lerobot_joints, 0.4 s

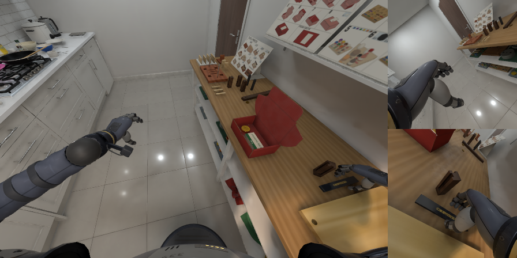R joints -24 58 35 67 92 -64 -60, 351 -674 878, 0 0 -100, 97 24 0, 43, tips 15 19 124, 21 77 125, 4 78 125, -13 77 122, -27 79 109. L joints 12 66 -24 137 17 -54 55, 498 245 1048, 46 -8 -88, -87 16 -47, 81, tips 15 1 124, 21 -95 125, 4 -94 125, -12 -95 122, -27 -96 107. Torso joints 763. Base. Head 0 48. Camera 129 0 1473, 67 0 -74, 0 -100 0
{"right_j1.pos": -23.7, "right_j2.pos": 58.5, "right_j3.pos": 34.9, "right_j4.pos": 67.1, "right_j5.pos": 92.3, "right_j6.pos": -64.1, "right_j7.pos": -59.8, "right_grip.pos": 45, "right_thumb_x.pos": 15.2, "right_thumb_y.pos": 19.5, "right_thumb_z.pos": 124.2, "right_index_x.pos": 20.6, "right_index_y.pos": 76.8, "right_index_z.pos": 125.3, "right_middle_x.pos": 3.9, "right_middle_y.pos": 78.3, "right_middle_z.pos": 125.1, "right_ring_x.pos": -12.8, "right_ring_y.pos": 77.4, "right_ring_z.pos": 121.8, "right_little_x.pos": -27.3, "right_little_y.pos": 79.4, "right_little_z.pos": 109.0, "left_j1.pos": 11.6, "left_j2.pos": 65.8, "left_j3.pos": -24.0, "left_j4.pos": 136.6, "left_j5.pos": 16.8, "left_j6.pos": -53.6, "left_j7.pos": 55.0, "left_grip.pos": 84, "left_thumb_x.pos": 15.3, "left_thumb_y.pos": 1.2, "left_thumb_z.pos": 124.1, "left_index_x.pos": 21.0, "left_index_y.pos": -94.6, "left_index_z.pos": 125.4, "left_middle_x.pos": 4.0, "left_middle_y.pos": -94.2, "left_middle_z.pos": 125.3, "left_ring_x.pos": -12.3, "left_ring_y.pos": -94.6, "left_ring_z.pos": 121.8, "left_little_x.pos": -27.3, "left_little_y.pos": -95.5, "left_little_z.pos": 106.6, "t1.pos": 762.9, "forward.pos": 0.0, "left.pos": 0.0, "turn_left.pos": 0.0, "pan.pos": 0.1, "tilt.pos": 47.9}

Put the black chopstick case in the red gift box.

{"right_j1.pos": -21.7, "right_j2.pos": 57.8, "right_j3.pos": 31.3, "right_j4.pos": 64.4, "right_j5.pos": 93.2, "right_j6.pos": -61.9, "right_j7.pos": -62.3, "right_grip.pos": 47, "right_thumb_x.pos": 15.3, "right_thumb_y.pos": 16.8, "right_thumb_z.pos": 124.1, "right_index_x.pos": 21.1, "right_index_y.pos": 76.9, "right_index_z.pos": 125.3, "right_middle_x.pos": 3.9, "right_middle_y.pos": 76.7, "right_middle_z.pos": 125.1, "right_ring_x.pos": -12.8, "right_ring_y.pos": 77.6, "right_ring_z.pos": 121.8, "right_little_x.pos": -27.3, "right_little_y.pos": 79.2, "right_little_z.pos": 109.0, "left_j1.pos": 11.7, "left_j2.pos": 65.9, "left_j3.pos": -24.0, "left_j4.pos": 136.6, "left_j5.pos": 17.0, "left_j6.pos": -53.7, "left_j7.pos": 54.9, "left_grip.pos": 84, "left_thumb_x.pos": 15.5, "left_thumb_y.pos": 2.0, "left_thumb_z.pos": 124.0, "left_index_x.pos": 21.0, "left_index_y.pos": -94.7, "left_index_z.pos": 125.4, "left_middle_x.pos": 4.0, "left_middle_y.pos": -94.7, "left_middle_z.pos": 125.2, "left_ring_x.pos": -12.3, "left_ring_y.pos": -94.4, "left_ring_z.pos": 121.8, "left_little_x.pos": -27.2, "left_little_y.pos": -95.2, "left_little_z.pos": 107.0, "t1.pos": 761.8, "forward.pos": 0.0, "left.pos": 0.0, "turn_left.pos": 0.0, "pan.pos": 0.2, "tilt.pos": 47.9}
